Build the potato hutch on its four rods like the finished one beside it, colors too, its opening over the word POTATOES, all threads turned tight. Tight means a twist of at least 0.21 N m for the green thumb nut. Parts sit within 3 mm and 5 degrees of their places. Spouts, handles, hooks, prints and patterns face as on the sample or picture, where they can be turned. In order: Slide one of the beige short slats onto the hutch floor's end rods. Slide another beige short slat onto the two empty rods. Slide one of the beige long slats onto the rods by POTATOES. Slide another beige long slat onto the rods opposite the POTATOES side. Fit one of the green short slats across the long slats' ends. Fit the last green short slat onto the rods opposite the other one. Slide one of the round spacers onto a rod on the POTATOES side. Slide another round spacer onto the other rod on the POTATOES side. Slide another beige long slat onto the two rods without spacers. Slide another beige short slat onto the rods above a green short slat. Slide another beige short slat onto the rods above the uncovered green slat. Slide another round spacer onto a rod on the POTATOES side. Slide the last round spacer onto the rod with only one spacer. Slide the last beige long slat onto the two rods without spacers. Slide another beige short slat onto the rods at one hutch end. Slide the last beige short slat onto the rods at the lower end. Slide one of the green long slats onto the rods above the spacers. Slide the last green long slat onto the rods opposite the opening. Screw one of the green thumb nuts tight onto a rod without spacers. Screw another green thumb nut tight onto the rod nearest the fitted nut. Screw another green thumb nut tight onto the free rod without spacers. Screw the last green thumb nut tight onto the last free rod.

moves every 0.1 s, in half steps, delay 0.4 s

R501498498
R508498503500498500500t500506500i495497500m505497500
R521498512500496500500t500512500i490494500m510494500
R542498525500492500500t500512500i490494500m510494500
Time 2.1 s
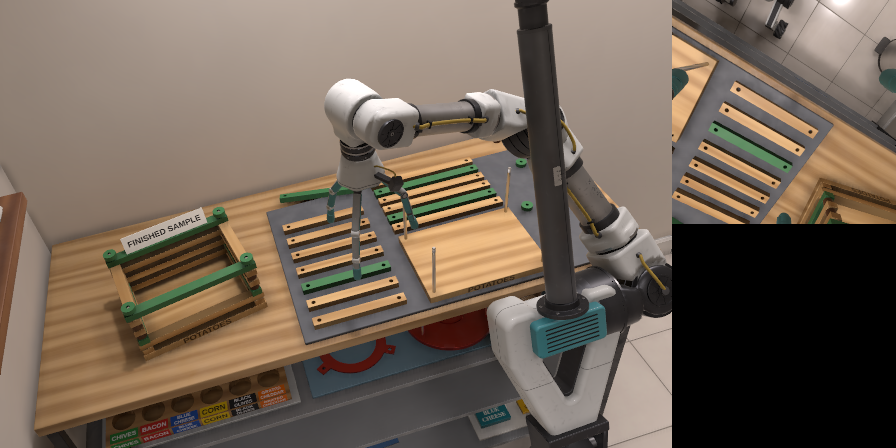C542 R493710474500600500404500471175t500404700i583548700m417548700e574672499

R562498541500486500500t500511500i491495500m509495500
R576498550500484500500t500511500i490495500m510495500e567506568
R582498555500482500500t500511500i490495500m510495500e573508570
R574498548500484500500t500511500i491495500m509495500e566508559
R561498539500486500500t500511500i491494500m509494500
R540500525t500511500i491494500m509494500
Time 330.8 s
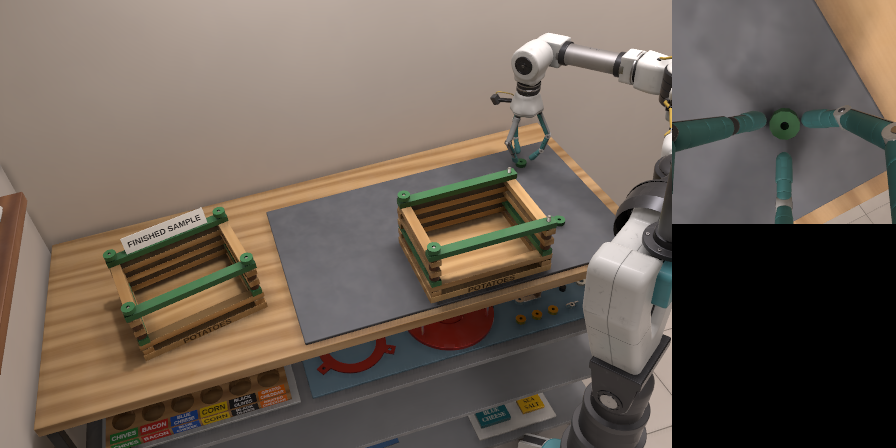C542 R602774612500600500577500563037t500476699i522512699m478513699e671694555

hold
hold
hold
Rt500504500i496498500m504498500
hold
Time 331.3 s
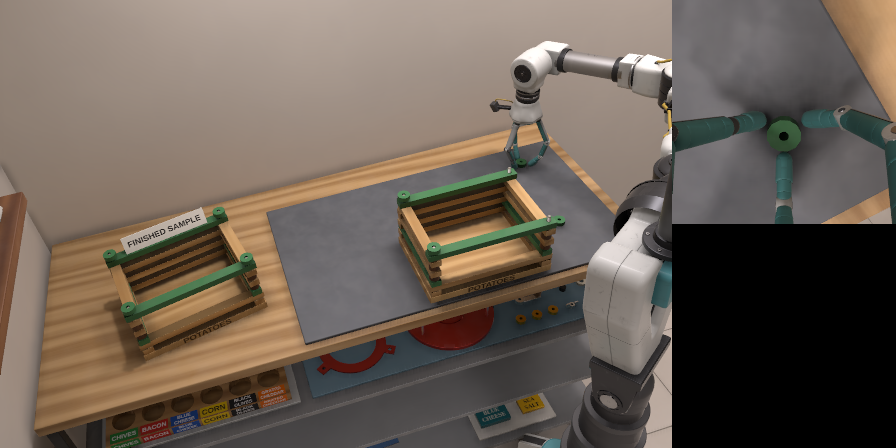C542 R602779612500600500577500563037t500476699i522512699m478513699e670695555

Ri496498500m504498500
Rt500504500i496498500m504498500
Ri496498500m504498500
Rt500504500i495498500m504498500
Rt500502499i494497498m505497498
Rt500507498i489493496m511493496
Rt500511496i484490493m516490494
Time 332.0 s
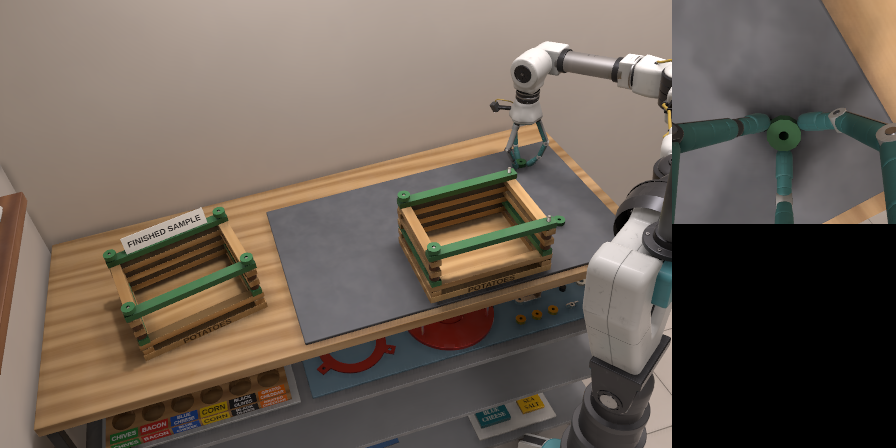C542 R602779612500600500577500563027t500480699i517510700m483510699e670695555

Ri485491494m515492494
R499486496i486492494
R499468496m514492495
R496444486500490500500i486491495
R489420471500470500500e507476498
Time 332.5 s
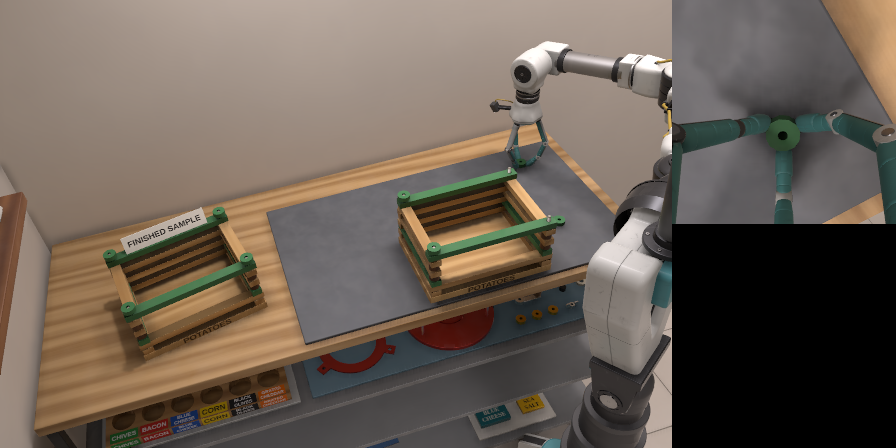C542 R602779612500600500577500563023t500481699i515509699m484509699e670695555

R479404446500444500500
R468402423500418500500
R461406406500398500500
R458408398500390500500
R458410396498386499500
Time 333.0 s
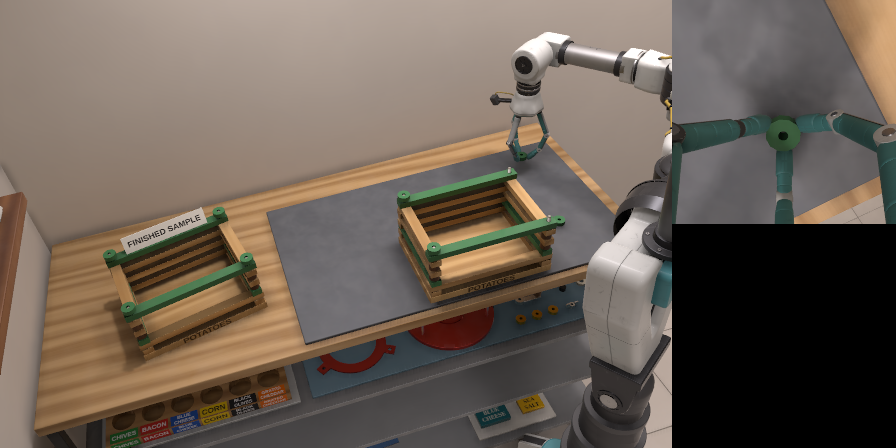C542 R601770609500600500571500570023t500481699i515509699m485509699e671693555

R457410394498386499500
R457410394498386499500
R457410394498386499500
R458420392498384499500i487490495m513491495e475478510
R455436388498380499500e471480511
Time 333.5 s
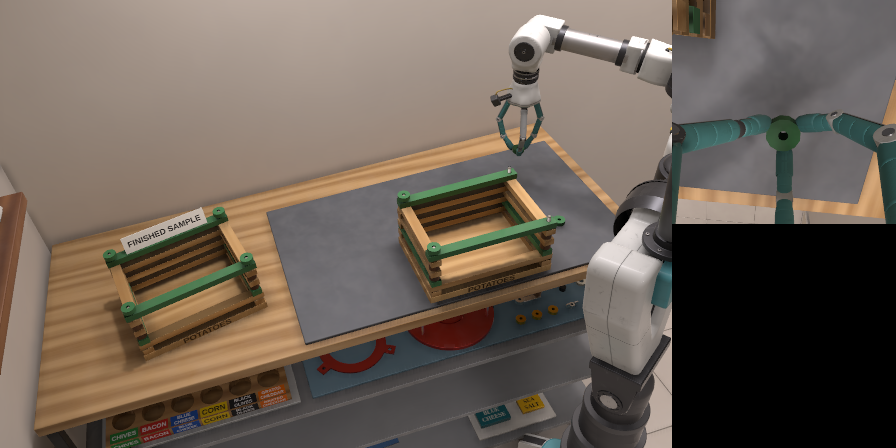C542 R593750590500600501505499600023t500481699i515509699m485509699e674689554

R460464399498392499500e473484510
R469496419498414499500
R480516448498444499500
R490516473
hold
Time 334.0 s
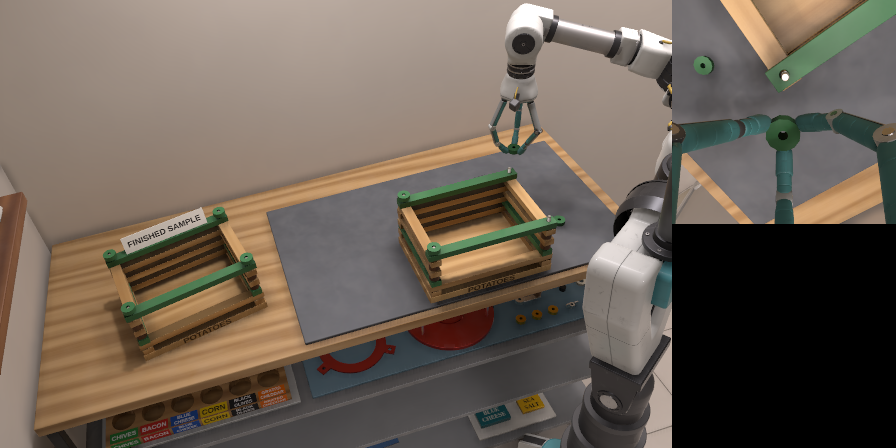C542 R583734568500600500429500570023t500481699i516508699m485509699e669685556

hold
hold
hold
hold
hold
